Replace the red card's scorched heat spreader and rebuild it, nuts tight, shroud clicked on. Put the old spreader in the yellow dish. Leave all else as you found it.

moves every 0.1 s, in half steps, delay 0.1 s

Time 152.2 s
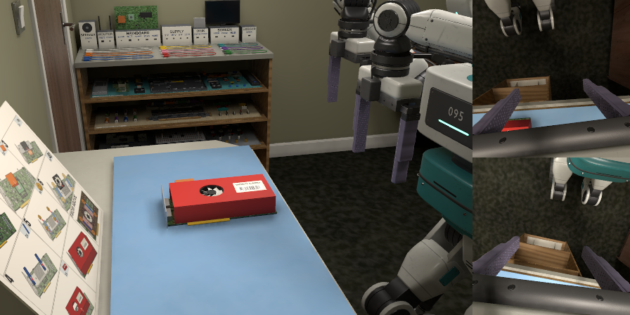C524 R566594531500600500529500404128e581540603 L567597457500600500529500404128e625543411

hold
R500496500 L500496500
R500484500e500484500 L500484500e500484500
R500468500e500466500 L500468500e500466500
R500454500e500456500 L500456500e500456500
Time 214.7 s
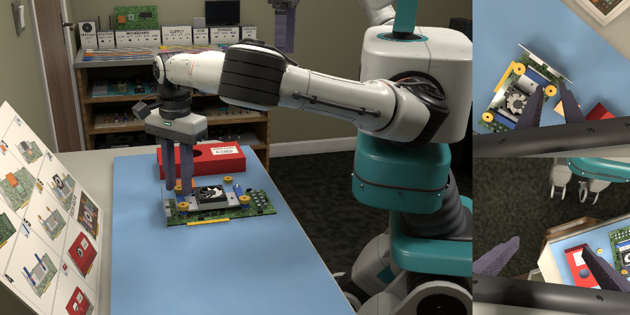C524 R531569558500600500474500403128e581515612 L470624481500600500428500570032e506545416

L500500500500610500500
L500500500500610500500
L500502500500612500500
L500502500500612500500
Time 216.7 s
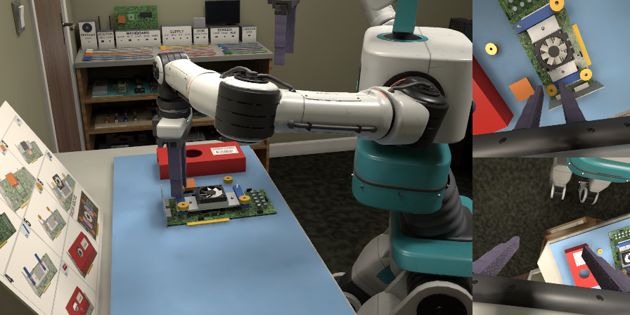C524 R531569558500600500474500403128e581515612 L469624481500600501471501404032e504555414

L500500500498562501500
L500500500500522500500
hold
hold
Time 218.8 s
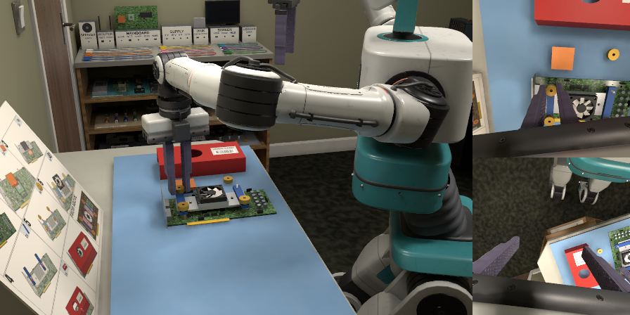C524 R531569558500600500474500403128e581515612 L470624481500600500581500559020e505549415

L498500501500390500500
L498500501500390500500
L498500501500388500500e503486503
L498500501500388500500
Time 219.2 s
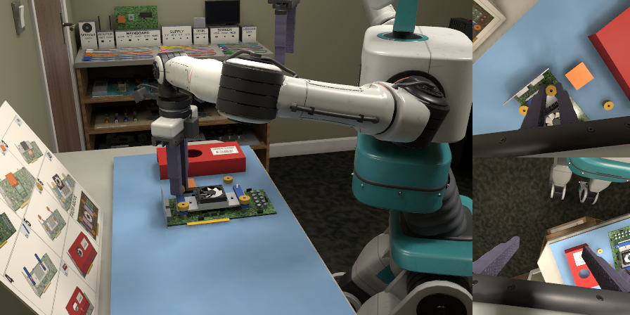C524 R531569558500600500474500403128e581515612 L470624481500600500509500600020e505547416

L498500501500390500500
L498500501500390500500
L498500501500390500500
L498500501500390500500e504482505
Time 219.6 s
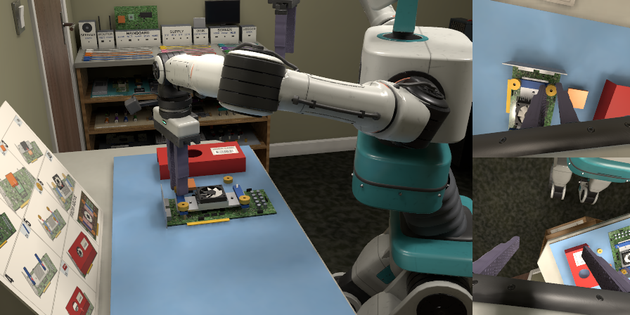C524 R531569558500600500474500403128e581515612 L470624481500600500432500573020e506545416

L498500501500388500500
L498500501500388500500
L498500501500398500512
L500500500500438500500
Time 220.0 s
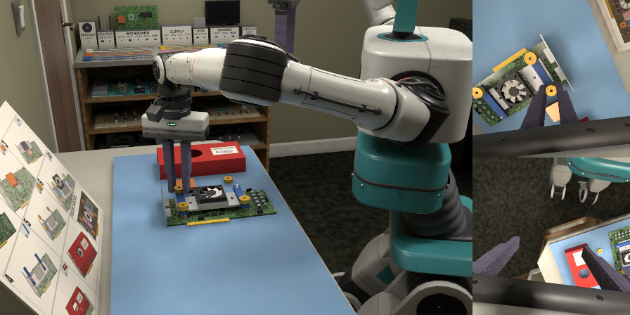C524 R531569558500600500474500403128e581515612 L470624481500600500400500499020e507542417

L500500500500478500500
hold
hold
hold
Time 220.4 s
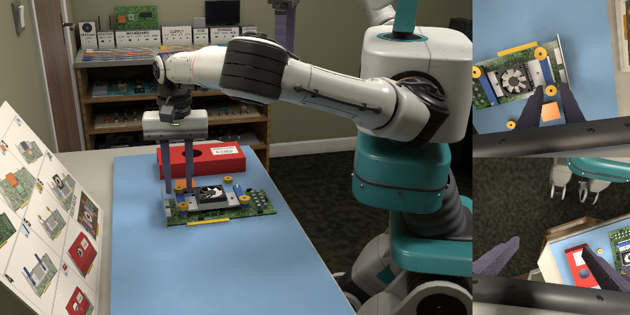C524 R531569558500600500474500403128e581515612 L469624481500600500401500489032e507541417

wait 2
L500500500500546500500
L500500500500594500500
L499500498500610500500e497510497
L500500500500610500500
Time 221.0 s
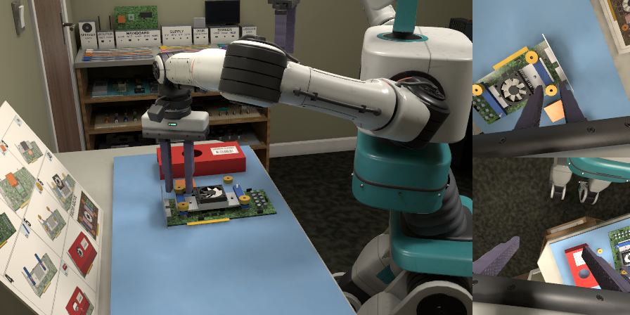C524 R531569558500600500474500403128e581515612 L469624481500600500406500534032e506543417

L500500500500610500500
L500500500500610500500
L498500501500610500500
L500500500500612500500e499506498
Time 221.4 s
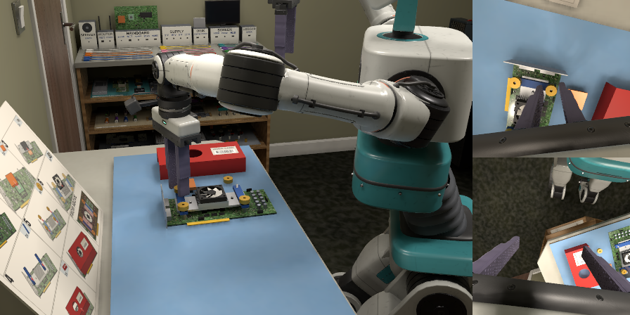C524 R531569558500600500474500403128e581515612 L469624481500600500463500593032e505547416

L500502500501612502500
L500500500501610502500
L500500500500610500500
L500500500500610500500
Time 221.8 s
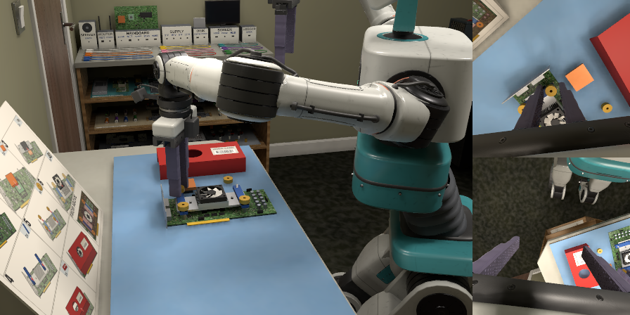C524 R531569558500600500474500403128e581515612 L469624481500600500546500589032e505549415

L500500500500610500500e499506498
L500500500500610500500
L500500500500610500500
L500500500500610500500
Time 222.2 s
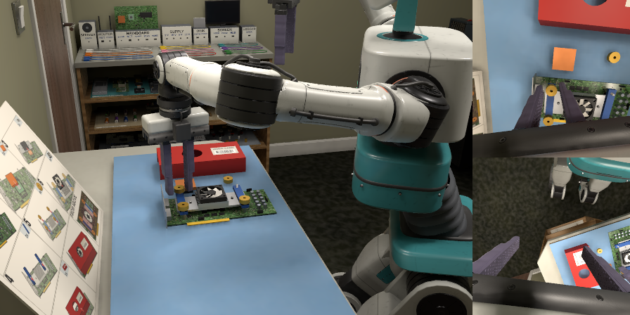C524 R531569558500600500474500403128e581515612 L469624481500600500597500525032e505551415

L500500500500610500500
L500500500500610500500e499502503
L500500500500610500500
L500500500500610500500
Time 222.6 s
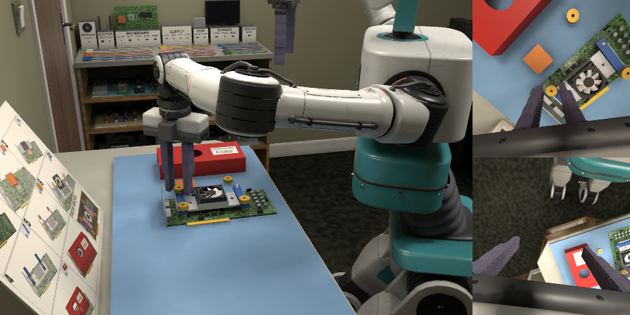C524 R531569558500600500474500403128e581515612 L469624481500600500583500444032e505552414

L500500500498610501500
L500500500498610501500
L500500500500612500500e498504501
L500502500500612500500
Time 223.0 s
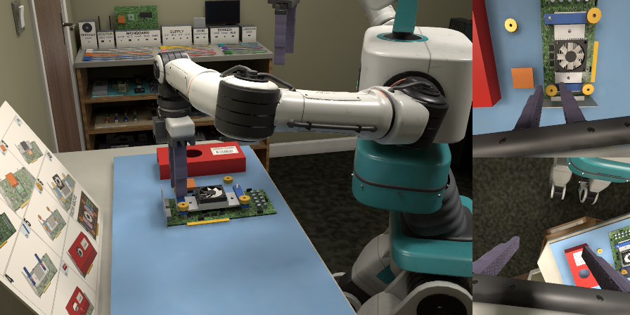C524 R531569558500600500474500403128e581515612 L470624481500600500513500401032e504554414

L500500500500610500500
L500500500500602500480
L499500498500562500500
L500500500498522501500
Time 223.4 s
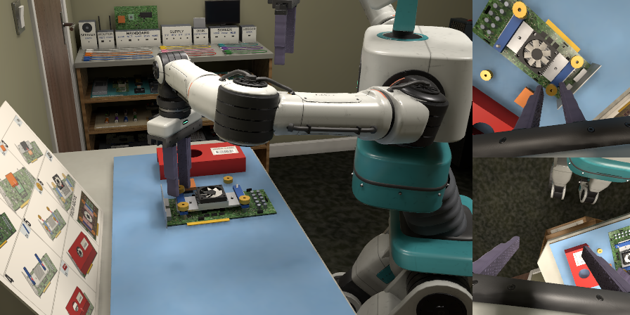C524 R531569558500600500474500403128e581515612 L469624481500600501440501420032e504556414

hold
L500500500500500500500
hold
hold
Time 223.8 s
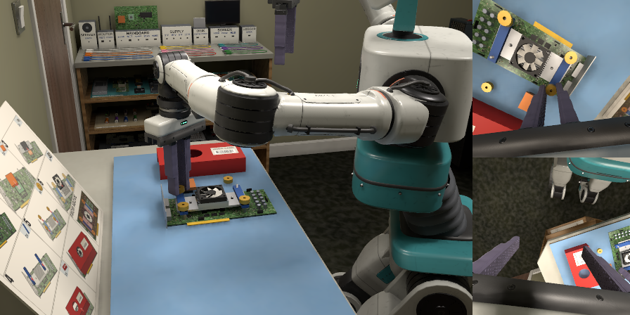C524 R531569558500600500474500403128e581515612 L469624481500600500437500422020e504556414

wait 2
L500500500500452500500e501492502
L500500500500406500500
L500500500500392500500
L500500500500390500500e501492502
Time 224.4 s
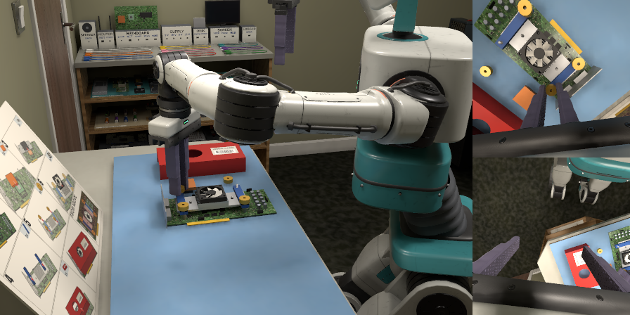C524 R531569558500600500474500403128e581515612 L469624481500600500478500403020e504555414

L500500500500390500500
L500500500500390500500
L500500500500388500500e501492502
L500500500500388500500
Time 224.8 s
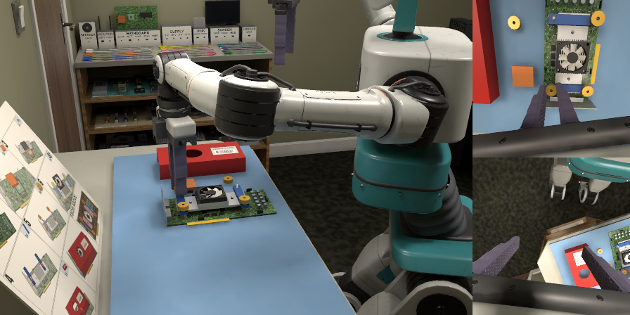C524 R531569558500600500474500403128e581515612 L469624481500600500558500419020e504553415

L500500500500390500500
L500500500500390500500e503488501
L498500501500390500500
L498500501500390500500
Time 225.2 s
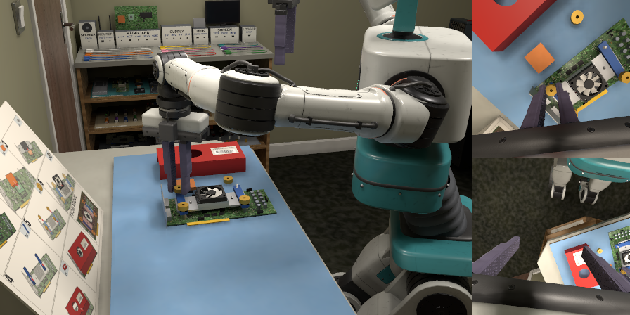C524 R531569558500600500474500403128e581515612 L470624481500600500599500490020e505551415

L498500501500390500500
L498500501500390500500e503486501
L498500501500388500500
L498500501500388500500
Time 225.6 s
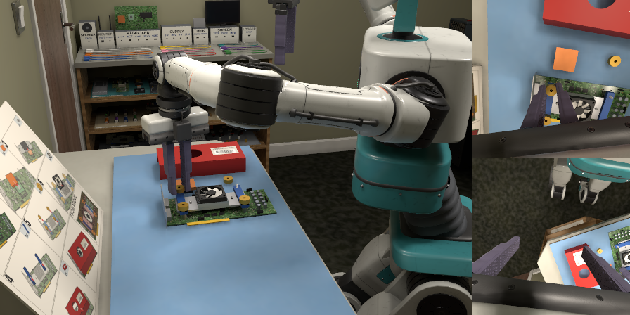C524 R531569558500600500474500403128e581515612 L470624481500600500574500567020e505549415

L498500501500390500500
L498500501500390500500
L498500501500390500500e503484503
L498500501500390500500
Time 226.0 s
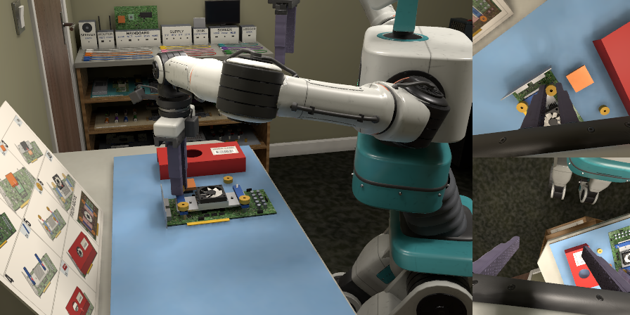C524 R531569558500600500474500403128e581515612 L470624481500600500498500600020e505546416

L498500501500390500500
L498500501500388500500
L498500501500388500500
L498500501500390500500e503482507
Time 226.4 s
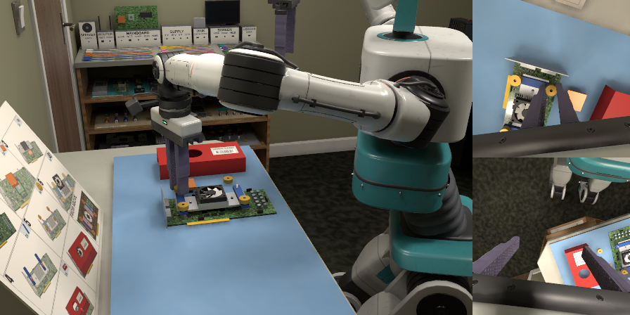C524 R531569558500600500474500403128e581515612 L470624481500600500424500565020e506544416

L498500501500390500500
L500500500500398500512
L500500500500436500500
hold
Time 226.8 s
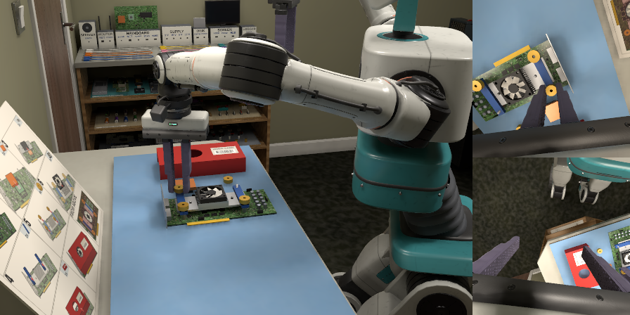C524 R531569558500600500474500403128e581515612 L470624481500600500400500494020e507541417

hold
hold
hold
hold
L500500500500546500500
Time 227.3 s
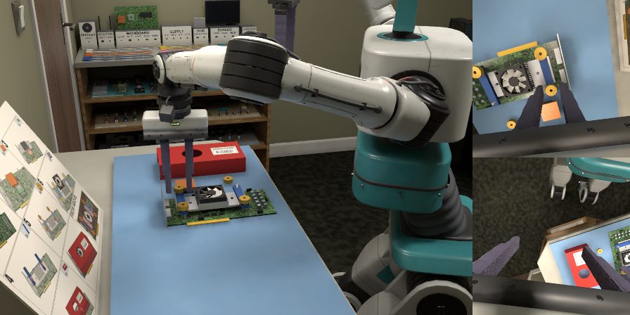C524 R531569558500600500474500403128e581515612 L469624481500600500401500490032e507541417

L500500500500594500500
L499500498500610500500
L499500498500612500500
L500500500498612501500e498508501
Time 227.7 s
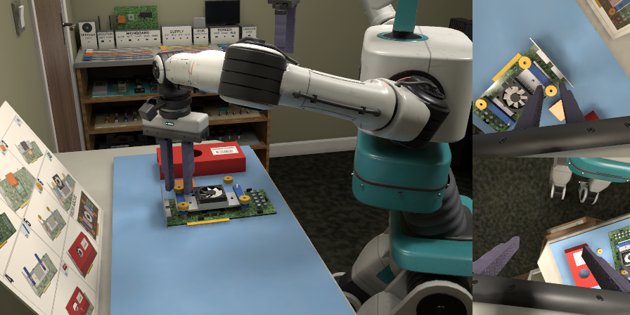C524 R531569558500600500474500403128e581515612 L470624481500600500416500554032e506545416

L498500501500612500500
L500500500500612500500
L500500500500612500500
L500500500500612500500e499504498
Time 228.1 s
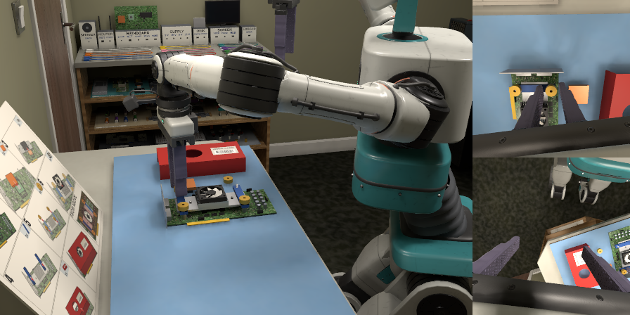C524 R531569558500600500474500403128e581515612 L469624481500600500485500599032e505547416

L500500500500612500500
L500500500500612500500
L500502500500612500500
L500500500502612499500
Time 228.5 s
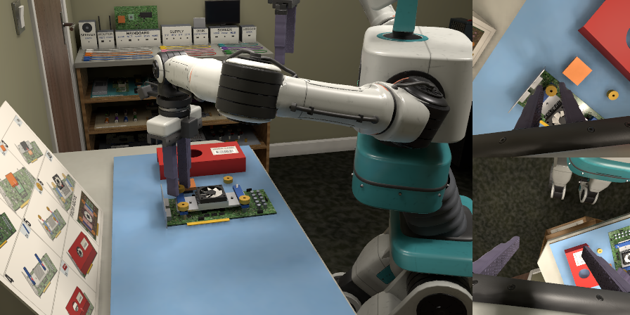C524 R531569558500600500474500403128e581515612 L469623481500600499565500576032e505549415

L500500500502612499500e500506496
L500500500500612500500
L501500502500612500500
L500500500500612500500
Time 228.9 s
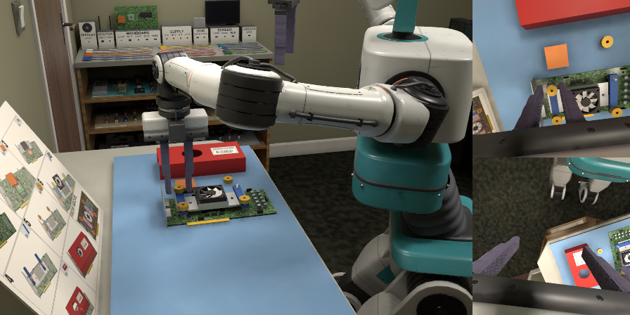C524 R531569558500600500474500403128e581515612 L469623481500600500600500500032e505551415

L499500498500612500500
L500500500500612500500e498506501
L500502500500610500500
L500500500500610500500
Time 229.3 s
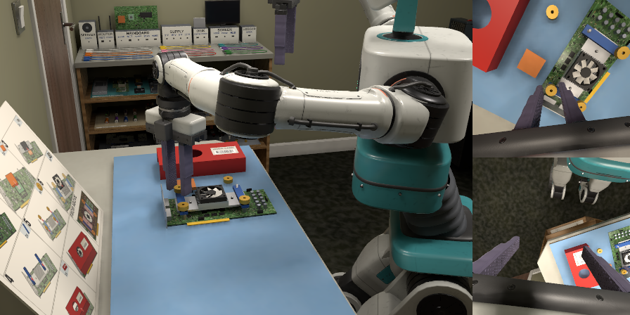C524 R531569558500600500474500403128e581515612 L469624481500600500565500424032e504553414

L500500500500604500480
L500500500500564500500e500500500
L500500500500522500500
hold
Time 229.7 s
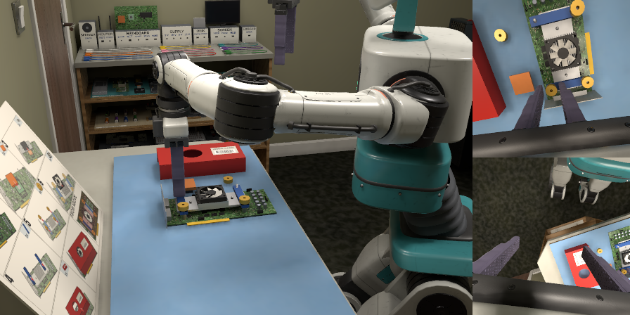C524 R531569558500600500474500403128e581515612 L469624481500600500511500401030e504554414

hold
hold
hold
L500500500500454500500
L500500500500406500500
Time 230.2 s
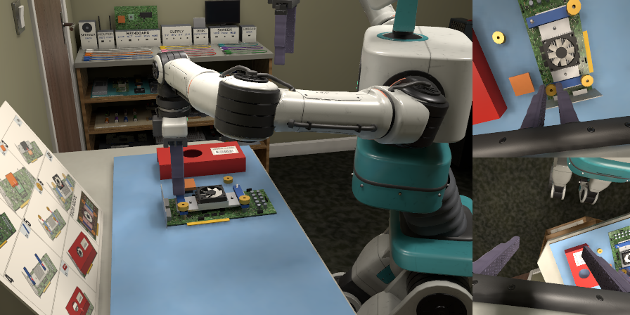C524 R531569558500600500474500403128e581515612 L469624481500600500515500401020e504554414

L500500500500390500500e501492502
L500500500500388500500
L500500500500388500500
L501500502500390500500e501488504
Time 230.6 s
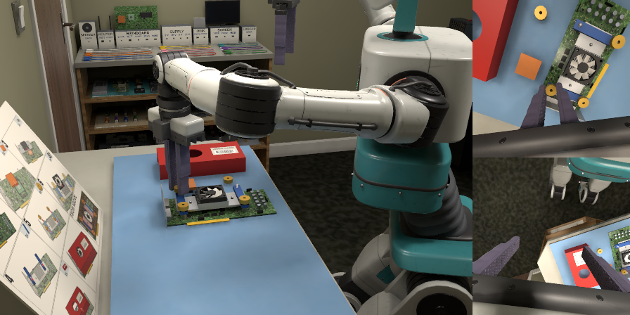C524 R531569558500600500474500403128e581515612 L469624481500600500584500445020e505553414

L501500502500390500500
L499500503500388500500
L498500501500388500500
L498500501500390500500e501486504
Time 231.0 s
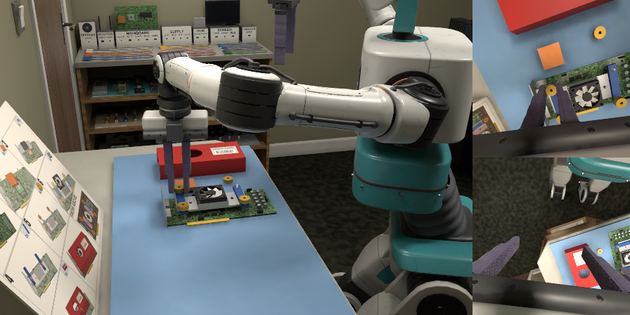C524 R531569558500600500474500403128e581515612 L470623481500600500596500527020e505551415

L498500501500390500500
L498500501500388500500
L498498501500388500500
L498498501500388500500
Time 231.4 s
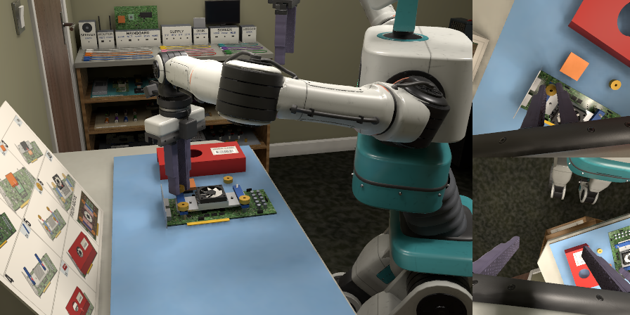C524 R531569558500600500474500403128e581515612 L470623481500600500544500590020e505548415

L498498501500388500500e503484503
L498498501500388500500
L498498501500390500500
L498496501500390500500
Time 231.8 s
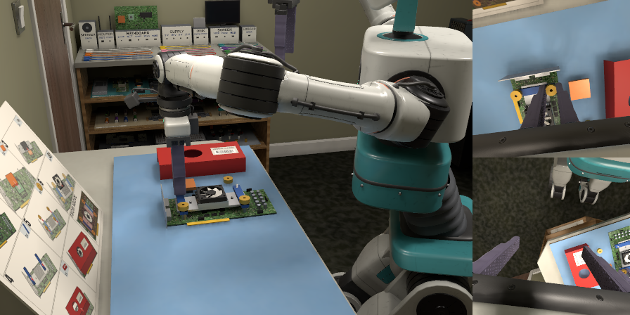C524 R531569558500600500474500403128e581515612 L470623481500600500461500592020e506546416

L498496501500388500500e504482505
L500498500500396500500
L500498500500436500500
L499496498500478500500
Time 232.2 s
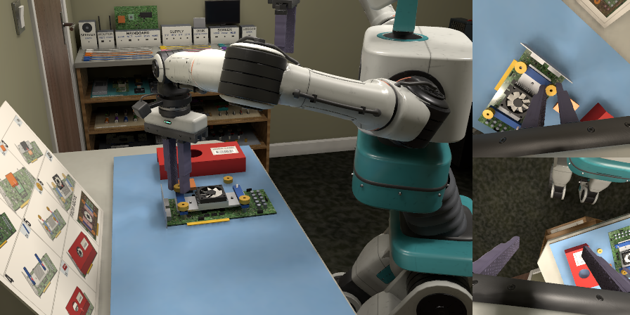C524 R531569558500600500474500403128e581515612 L469623481500600500408500538020e506543417

L499492498
L500490500
hold
hold
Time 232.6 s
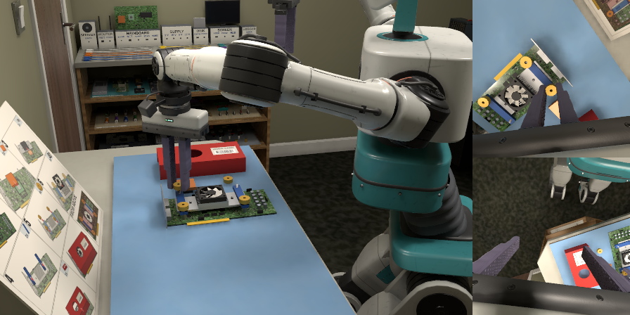C524 R531569558500600500474500403128e581515612 L469621481500600500406500534020e507542417

hold
L500492500
L500484500500502500500
L495478504500516500500
L489478506500534500500
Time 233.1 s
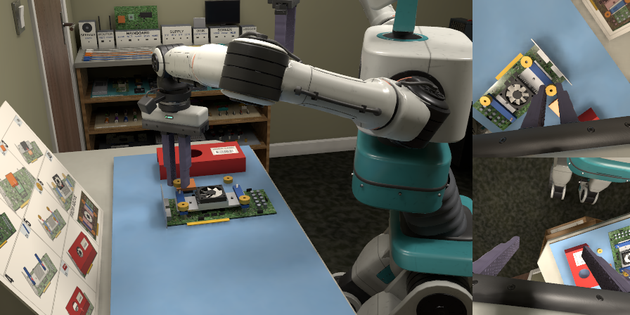C524 R531569558500600500474500403128e581515612 L469619481500600500407500536020e507541417

L483486511500558500500
L479496517500580500500
L473500519498594501500
L469500520501602502500
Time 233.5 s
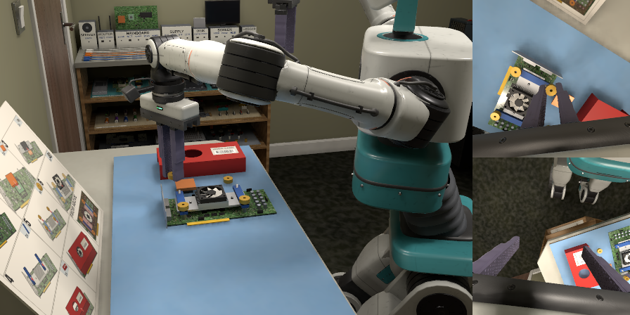C524 R531569558500600500474500403128e581515612 L465616484501600500436500577020e504544422

L470500522501604502500e488510530
L470500522501606502500e489510532
L470500522500606500500e489514534
L469500520500604500500e489514534
